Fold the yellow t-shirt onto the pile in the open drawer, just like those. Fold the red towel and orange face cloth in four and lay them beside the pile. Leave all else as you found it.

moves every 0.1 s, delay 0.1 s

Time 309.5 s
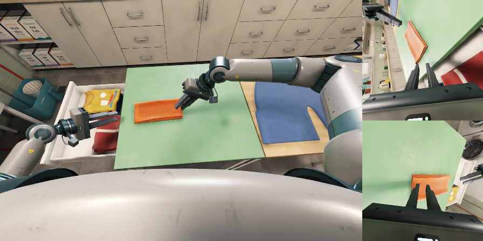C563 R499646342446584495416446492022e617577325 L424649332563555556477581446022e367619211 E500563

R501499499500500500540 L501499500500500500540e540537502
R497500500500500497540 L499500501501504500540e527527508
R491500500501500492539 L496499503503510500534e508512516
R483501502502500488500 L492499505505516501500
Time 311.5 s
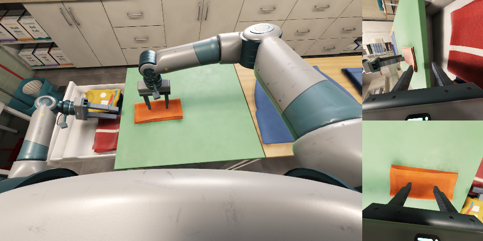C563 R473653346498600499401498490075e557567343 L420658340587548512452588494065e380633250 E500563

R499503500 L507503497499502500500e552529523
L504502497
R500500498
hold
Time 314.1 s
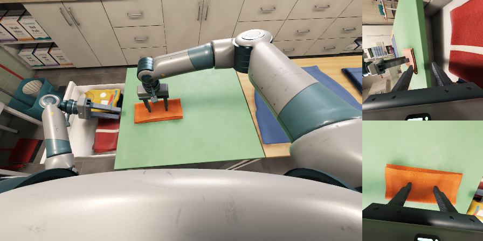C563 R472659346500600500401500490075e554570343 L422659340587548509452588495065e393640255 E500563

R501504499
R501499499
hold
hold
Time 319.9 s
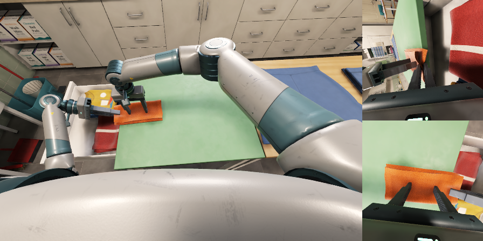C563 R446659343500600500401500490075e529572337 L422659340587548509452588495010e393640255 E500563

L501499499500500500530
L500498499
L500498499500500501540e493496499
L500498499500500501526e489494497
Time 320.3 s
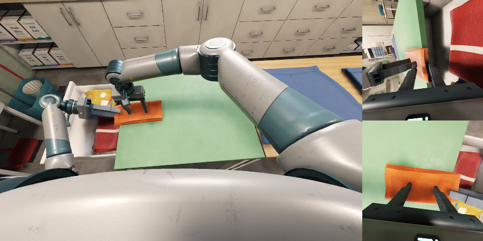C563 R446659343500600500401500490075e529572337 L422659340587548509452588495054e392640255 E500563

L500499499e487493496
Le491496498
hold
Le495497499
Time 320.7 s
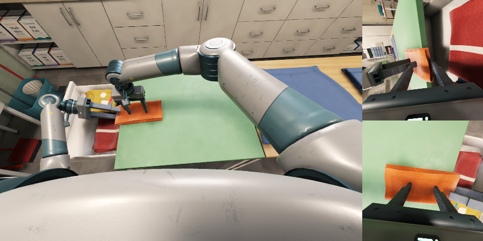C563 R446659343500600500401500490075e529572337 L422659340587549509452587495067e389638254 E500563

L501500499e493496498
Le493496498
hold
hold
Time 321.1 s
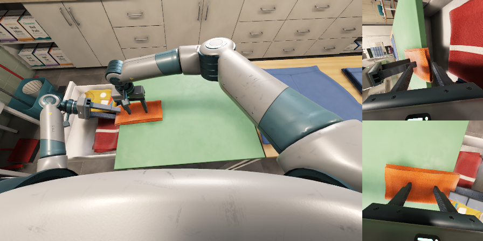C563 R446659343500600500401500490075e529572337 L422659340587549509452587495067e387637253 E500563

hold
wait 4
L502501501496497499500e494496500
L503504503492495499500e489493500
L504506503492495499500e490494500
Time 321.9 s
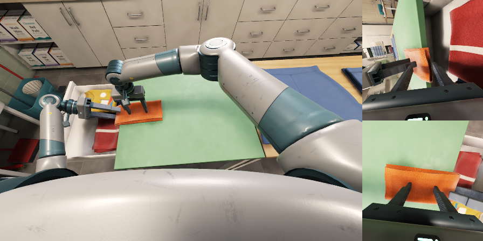C563 R446659343500600500401500490075e529572337 L422660340587548509452587490067e385636252 E500563

L506507502495497499497e497497501
L508506500
L510505500500500500495
L509502499
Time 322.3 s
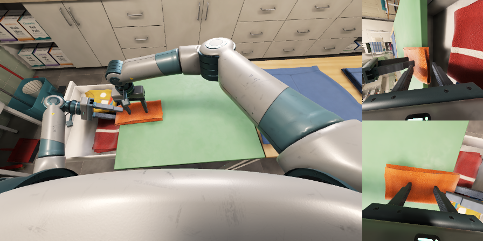C563 R446659343500600500401500490075e529572337 L424662341587548509453587485060e385636252 E500563

L507499500
hold
hold
hold
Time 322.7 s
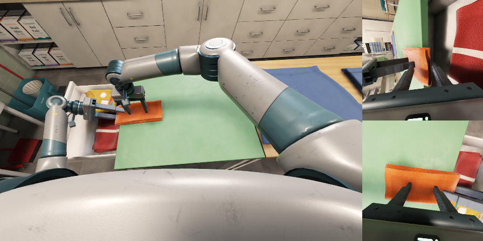C563 R446659343500600500401500490075e529572337 L426662341587548509453587486060e386637252 E500563

L500496499500500500494
L499494499
L498493498500500500494
L496492498
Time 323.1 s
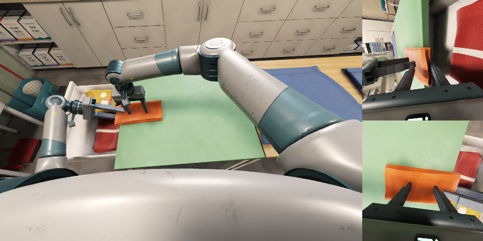C563 R446659343500600500401500490075e529572337 L425661341587548509453587486048e385636252 E500563

L495492498500500500494
L495493498
L495494498500500500494
L496494498
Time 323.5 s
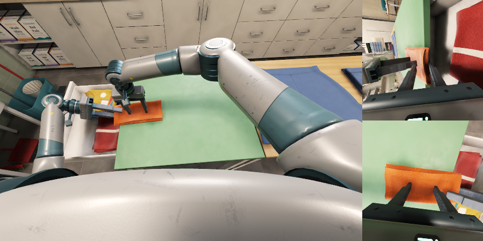C563 R446659343500600500401500490075e529572337 L423659341587548509453587486036e384635252 E500563

L497495498500500500494
hold
L499499498500500500494
hold
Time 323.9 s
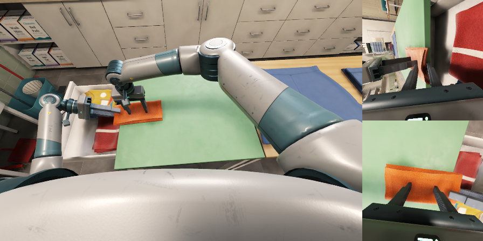C563 R446659343500600500401500490075e529572337 L422658341587548509453587485024e383635252 E500563

L500500498500500500494
hold
L501499499501500500494
hold
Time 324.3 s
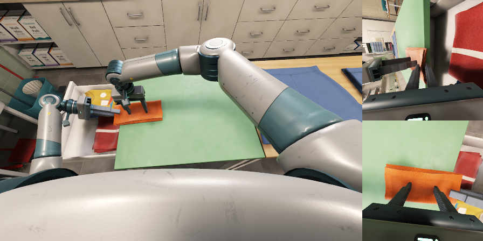C563 R446659343500600500401500490075e529572337 L422659340587548509453587486012e383635251 E500563

L501499499500500500496
hold
L501499499500500501497
hold
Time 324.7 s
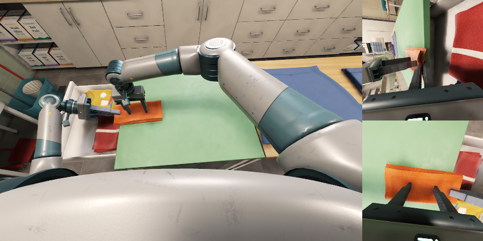C563 R446659343500600500401500490075e529572337 L422659340587548509453587486005e383635251 E500563

hold
hold
hold
hold
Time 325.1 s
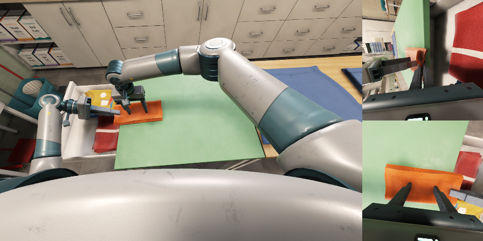C563 R446659343500600500401500490075e529572337 L422659340587549510453587486005e383635251 E500563

R501497499
R502493499
R502490499
R503488499
R503487499500499500500
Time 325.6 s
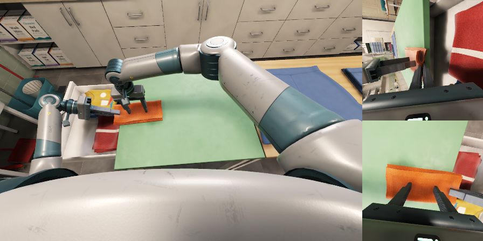C563 R446657343500600500401500490075e530571337 L422659340587549510453587486005e383635251 E500563

R504486499
R506486499500499501500
R508487499500500502500
R515487499499500504500
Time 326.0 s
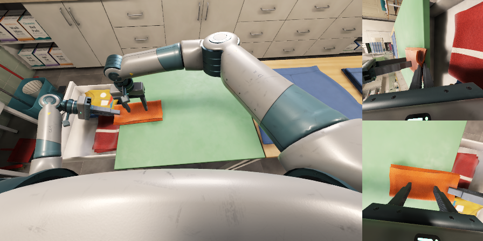C563 R448653343499600500401499489075e532569339 L422659340587549510453587486005e383635251 E500563

R522488499499500505500
R533488499499500505500 L502497500500500502500
R542488498499500505500 L504494500500500503500
R550488497499500505500 L506491500500500505500
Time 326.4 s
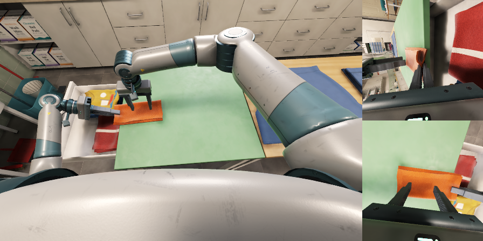C563 R456649343493600499401493489075e545567342 L422658340586550510452586486005e383635251 E500563

R556489496499500506500 L507489500500500507500
R560490496499500506500 L508488500499500509500
R562491496499500506500 L509486500499500510500e488491504
R561492497499500506500 L510485500499500510500e482487505
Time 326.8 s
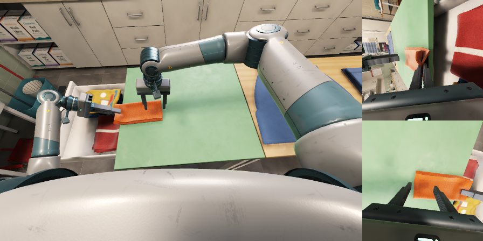C563 R475646342486599499402486489075e569566343 L425655341581557509444582485005e380633252 E500563

R559493497499500506500 L511485500499500511500e482486507
R556494497499500507500 L511484500499501512500
R555495497499500507500 L512483500499501513500
R554495497499500507500e567500478 L514482500499501514500
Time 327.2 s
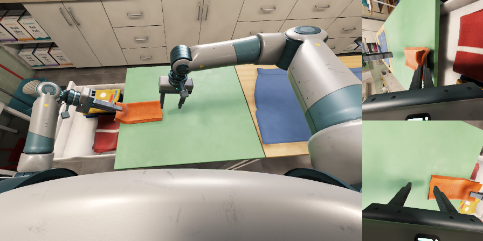C563 R494643341478598498403478489075e593566339 L428650341573568508434573485005e375629254 E500563

R554496497499500506500e564498475 L514481501499501515500e487484521
R552496497499500506500e561497473 L515481501499501516500e482477525
R551496497499500506500e559498470 L515481501499501516500e483476530
R550496497499500506500e556498467 L516482501499501517500e486475535
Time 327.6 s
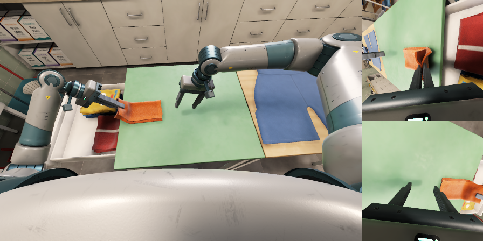C563 R511642341471596497405471489075e613566330 L432644342560580506422560484005e370622262 E500563

R548496497499500506500e553497466 L517483501499501517500e489474539
R547497497499500506500 L518484501499501518500e492471544
R544498497499500505500 L517485501498501519500e496471548
R541498498499500505500 L518487501498501519500e503473551
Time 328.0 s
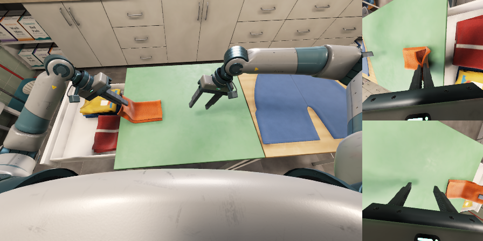C563 R526641340465593496407464490075e630565319 L438639342543590505411543485005e367614275 E500563

R538498498499500504500 L517489501498501520500e509474553
R535498498499500504500 L518491501498501520500e515476554
R532499497500500504500 L518493501498501520500e520477554
R529499498500500503500 L518496501498501520500e524479553
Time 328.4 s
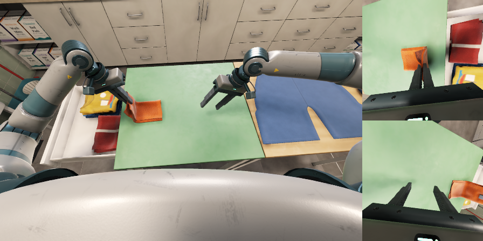C563 R538641339460592495409460490075e641564308 L444636343521598502403521485005e370605292 E500563

R524499498500500503500 L518498501498501520500e528480551
R516498499 L518501501498501520500e531480549
R508499499 L518503501498501520500e534476549
L517506501498501520500e532471547
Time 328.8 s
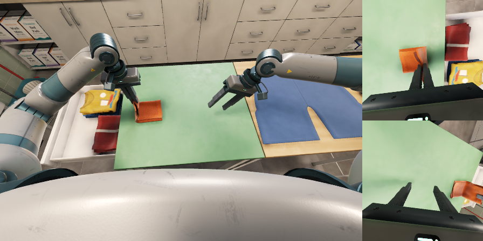C563 R544641339458590495410457490075e646563302 L450636344498600500401498486005e379599309 E500563

L517508501498501519500e533466546
L516509501498501519500e536466544
L516511501498501518500e538468540
L515512501498501518500e541472537
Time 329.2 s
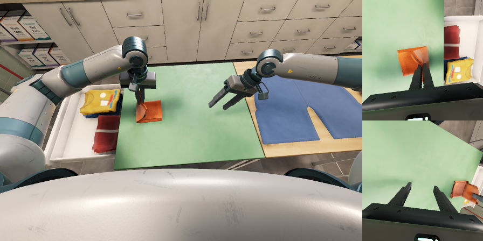C563 R544641339458591495410457490075e646563302 L455640344476597498404476487005e391588323 E500563

L515513501498501517500e543477532
L514514501498501516500e545479529
L514514501498501515500e546483525
L513514501498500515500e545484522
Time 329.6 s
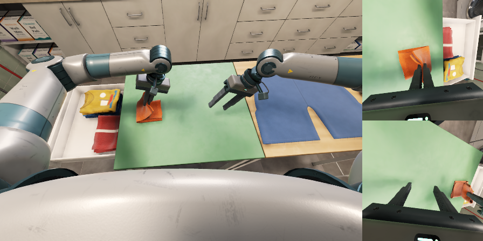C563 R544641339458591495410457490075e646563302 L460644345458591496410458489005e405580333 E500563

L512514501498500514500e545486519
L511513500498501513500e544486516
L511513500499501512500e544487514
L510512500499501511500e541490511
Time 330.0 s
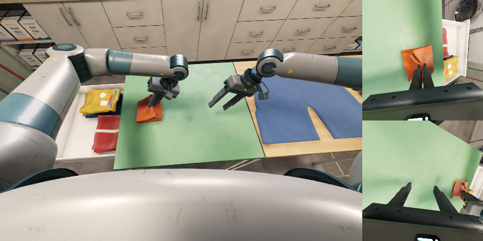C563 R544641339458591495410457490075e646563302 L464649345444583494418444491005e420576339 E500563

L509512500499500510500e538495508
L507510500499500509500e533499505
L507509500499500508500e531498504
L505507500499501507500e527498503
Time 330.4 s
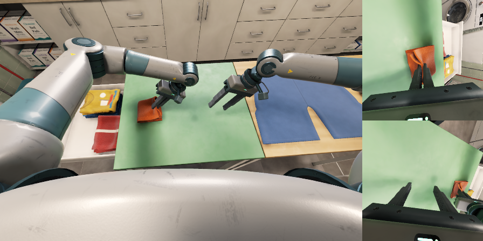C563 R544641339458590495410457490075e645563302 L467653345435576493425435491005e431574341 E500563

L505506500499501506500e525495503
hold
L501501499500500502500
hold
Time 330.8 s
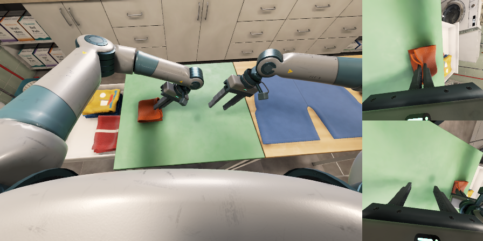C563 R544641339458590495410457490075e645563302 L469655346431572493428431493005e437573342 E500563

hold
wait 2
R498499499 L499500499
R497499499 L498500499
hold
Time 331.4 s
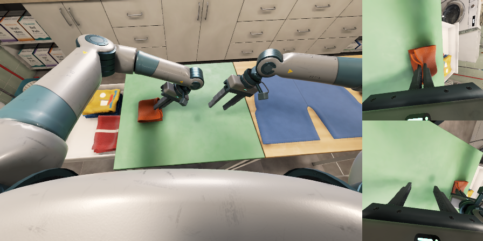C563 R544641339458590495410457490075e645563302 L469655346431572493428431492005e437573342 E500563

hold
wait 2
L500500500
L501501500e508494502
Le508493502
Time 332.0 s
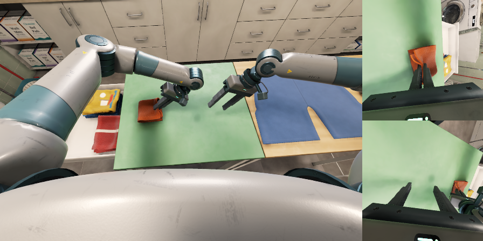C563 R544641339458590495410457490075e645563302 L468655346431572493428431492005e437573342 E500563

L502501500e511489503
hold
hold
hold
